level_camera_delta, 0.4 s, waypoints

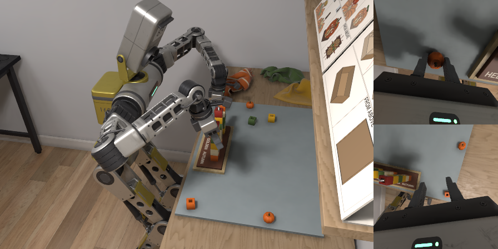R 69 752 941, 36 93 8, 21 1 -98, 47. L 111 996 1469, 0 100 0, -22 0 -98, 36. Base. Camera 1027, -2 59 81, 100 4 0

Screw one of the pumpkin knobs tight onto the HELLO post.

R500500500 L500432471500500500465 B500500500
